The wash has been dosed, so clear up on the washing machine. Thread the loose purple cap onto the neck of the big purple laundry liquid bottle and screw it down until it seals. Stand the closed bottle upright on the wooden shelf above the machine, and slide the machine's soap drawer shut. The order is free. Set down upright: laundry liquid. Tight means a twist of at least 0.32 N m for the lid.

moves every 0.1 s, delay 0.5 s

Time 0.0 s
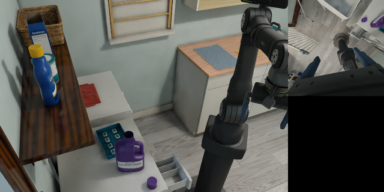C539 R594635380500600500408500539110

hold
R497504499500501500500
R491511498500503500500
R482521497500506500500
R474530496500508500500
R468536495500509500500
R464541494500510500500
R463543494499510501500
R464543495499509501500
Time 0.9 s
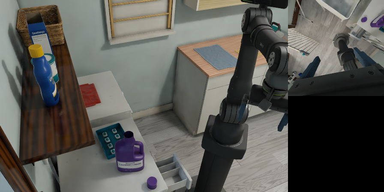C539 R592638379500600500409500541110

R465546499500509501500
R468548503500508501460
R473547509499507501460
R476550514499507501460
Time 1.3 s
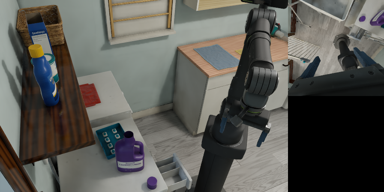C539 R578653377501600500415501553110

R482549519500507501500
R487549524500507500500
R492548529500507500460
R496546532500506501460
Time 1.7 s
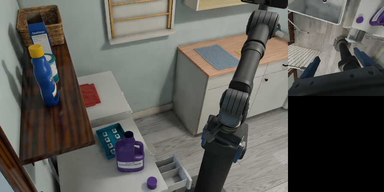C539 R563675378500600499423500564110

R500543534500506501463
R503543538500507501500
R505542539500508500500
R506540539500508500500
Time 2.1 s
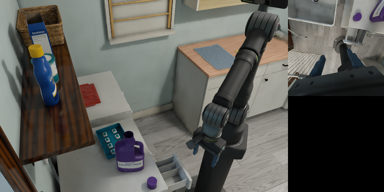C539 R557694386500600499429501571061

R506541538500509500500
R506542537500509501500
R506543536501510501500
R506544534501510500500
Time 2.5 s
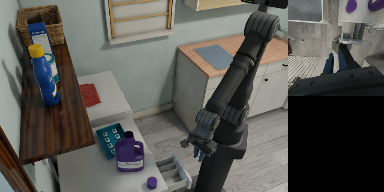C539 R557712400499600499437500577016

R505546531500510500500
R504549528500510500500
R503551522500508501500
R501553513500506501500
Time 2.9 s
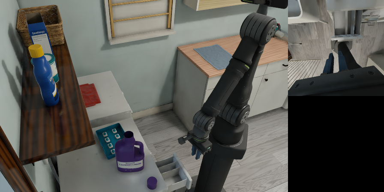C539 R560732418499600499449500586016

R495552505499503503500
R487547498498501506500
R480533493496500510500
R476513491495500514500
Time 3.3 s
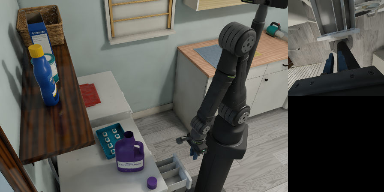C539 R562750429499600499460501592016

R470502488495500513500
R463499485497500508500
R456500482498500504500
R454500482499500502500
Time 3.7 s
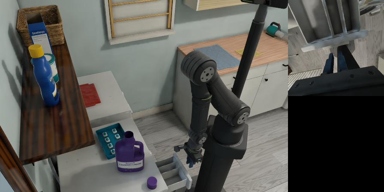C539 R559770430493600497464500593016

R456499483
R463499485
R472499488
R480500492
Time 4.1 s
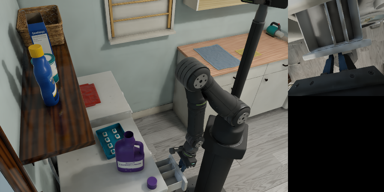C539 R546772425479597492463500593016

R487500495
hold
hold
hold
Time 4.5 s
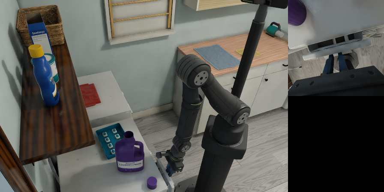C539 R528772418478597491463500593016

R500500500
R498500499
R496499497499500500500
R494499497
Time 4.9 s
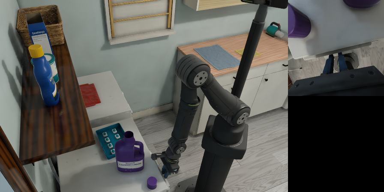C539 R524772417478597491463500593016

R494500497
R494500498
R493500498
R493500497
R493500497
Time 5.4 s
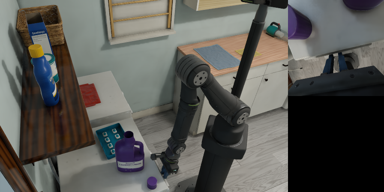C539 R524772416478597490463501593016

R490500496
R488500495
R500500500500500500540
R500500500500500501540
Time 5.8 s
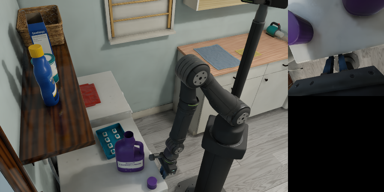C539 R522772415478597490463501593016

R500500500499500501540
R499500500499500501540
R500500500500500501540
R500500500500500500540
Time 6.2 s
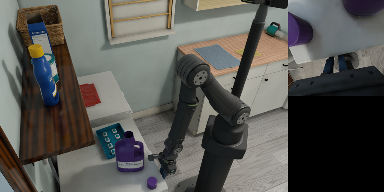C539 R522772415481598491464501593016

R500498500500500500538
R503482501501497499500
R506464502502493498500
R505453499504488497500
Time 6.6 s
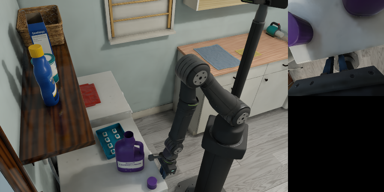C539 R522772415480598491463501593035

R499455494505485496500
R492465487505483495500
R487477481505481495500
R481489476505480495500
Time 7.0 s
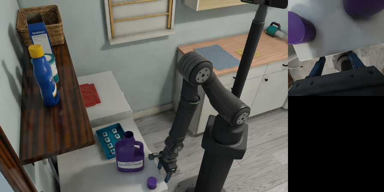C539 R523767415481598491461501592073

R478497474505481495500
R477501473504482495500
R478502475503483495500
R482502480502487496500
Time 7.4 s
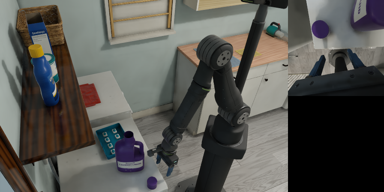C539 R521749411489599495439498579073

R487502486502491497500
R494501493501495499500
R497500497
R499500499
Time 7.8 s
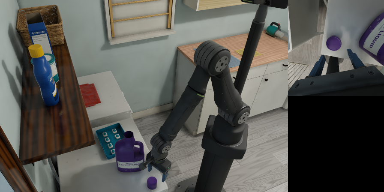C539 R513749401496600499422498562073

R499500500500500500500
hold
hold
R501509501
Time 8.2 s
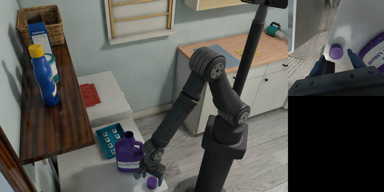C539 R508749396500600501415500552073

R502517502499501500500
R501519502
R501516502
R500510501
hold
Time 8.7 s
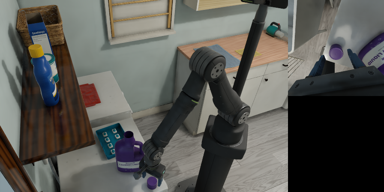C539 R508749396500600501415500552073

R500500500
R500500500500500500460
R500500500500500500460
R500500500500500500460
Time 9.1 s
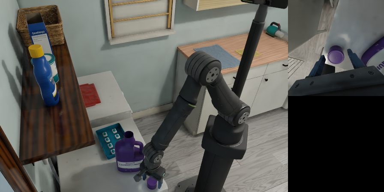C539 R508756397500600500415500553073

hold
R500500500500500500460
R500500500500500500490
R500500500500499500490
R500496500500497500490
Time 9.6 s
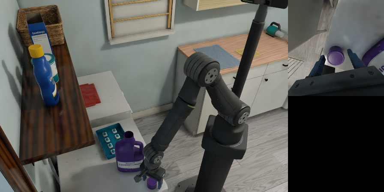C539 R508757397500600500415500553061

R500491500500494500500
R500483500500490500500
R499478501500486500500
R499473501500483500500
R499471502500481500500
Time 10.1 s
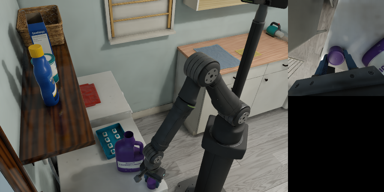C539 R508757397500600500415500552049

R498470502500481500500
R498470503501481501500
R497470503501481501500
R497470503501481501500
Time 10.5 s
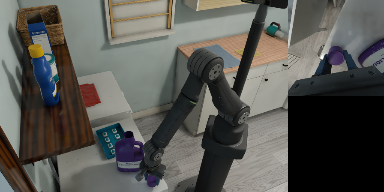C539 R508751397500600500409500541049

R496469505501481501500
R496470505501481502500
R495470506501481502500
R494470506502482502500
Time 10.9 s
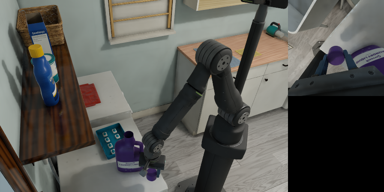C539 R507738398499600500401499514049

R493469508502482502500
R493469508503482502500
R493469509503481502500
R492470509503481502500
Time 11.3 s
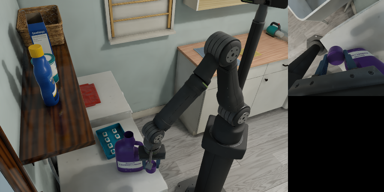C539 R506724400497600501402497483049

R492472510503481503500
R492475510504482503500
R492478510505482502500
R491481511505482502500
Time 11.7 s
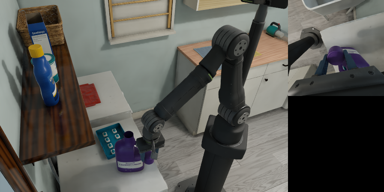C539 R503713403494600503408495461049

R491484511505482502500
R491487511505482502500
R491491510505482502500
R492494511506482502500
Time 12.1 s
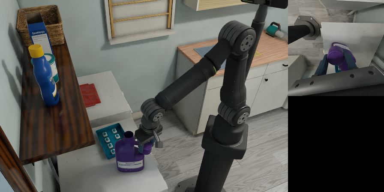C539 R500700408488599505424495435049

R492497511506483502500
R492499510506484501500
R493500508505488501500
R496501505503492501500
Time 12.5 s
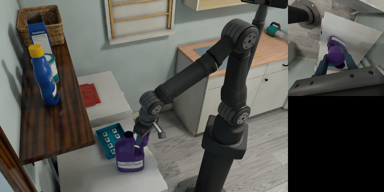C539 R496694412485598509442498419049

R498500502501496501500
R499500501
hold
hold
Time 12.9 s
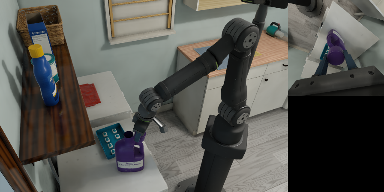C539 R493692416480597513466505406049

hold
R493503503500499499500
R485507506
R481509509
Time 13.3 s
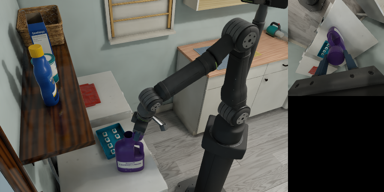C539 R492692417478597513471506405049

R482507509
R484504509
R487502508
R491501506500500499500
R495502503498500496500
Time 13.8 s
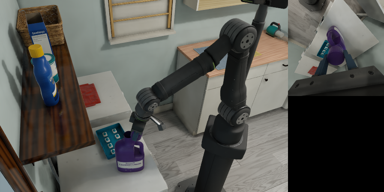C539 R489694419479597513472507404049

R497502502495500491500
R498502501493500488500
R498503501492500487500
R498504500493500489500
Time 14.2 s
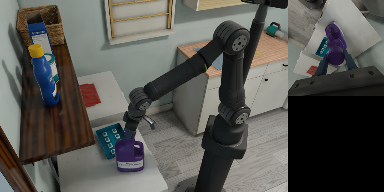C539 R482696422479597513472506404049

R500505500
R501506499499500498500
hold
hold
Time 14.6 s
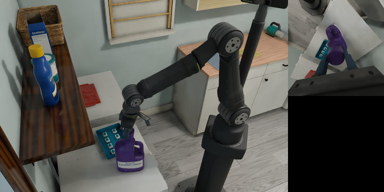C539 R481697423490599507472504404049

hold
R500501500
R500506500
R500511500
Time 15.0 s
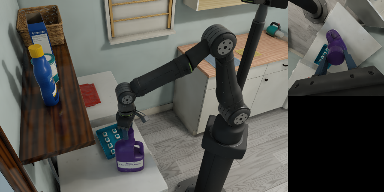C539 R481698423500600501473501404049

R500513500
R500511500500503500500
R500509500500519500500
R500509500500537500500
R500512499500547500500
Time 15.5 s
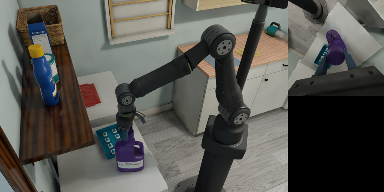C539 R481700423501600501473501404049

R500515499500549500500
R500517499500548500500
R500517499500548500500
R500518499500549500500
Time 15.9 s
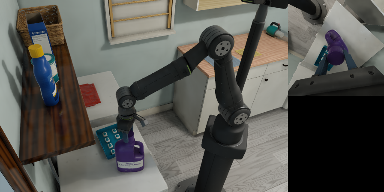C539 R481703423500600500457500410049

R500518498500549500500
R499518498500549500500
R499518498500549500500
R499518499500549500500
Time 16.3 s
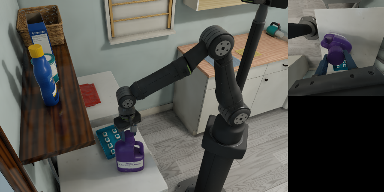C539 R481703424500600500413500450049

R499518499500549500500
R499518499500549500500
R498518499500549500500
R498518499500548500500
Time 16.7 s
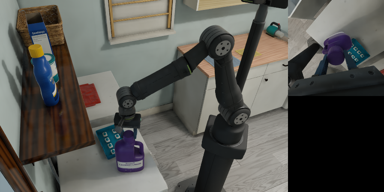C539 R481703424500600500401500517049

R498518499500549500500
R498518499501548500500
R498519500501549500500
R498519500500549500500
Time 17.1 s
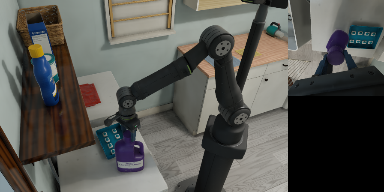C539 R481703423500600500441500581049

R498518500500548500500
R498518500501549500500
R498518500501549500500
R499518501500548500500
